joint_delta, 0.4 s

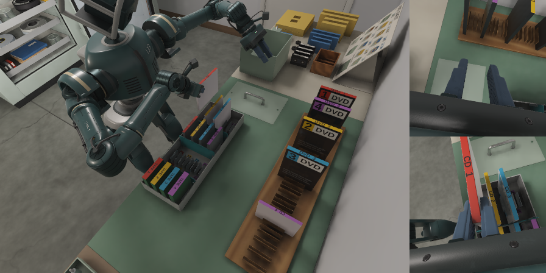R joints 91 27 -77 122 -89 56 8, 328 91 252, 1 71 -71, 100 -2 0, 10. L joints 79 80 -56 123 -109 76 42, 483 351 294, 71 0 -70, 0 -100 0, 30. Torso joints 410. Base. Camera 795 -466 892, -39 47 -79, 82 57 -7

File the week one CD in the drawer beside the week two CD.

R432500448514429458470490 L500500500500500500500500 B500500500
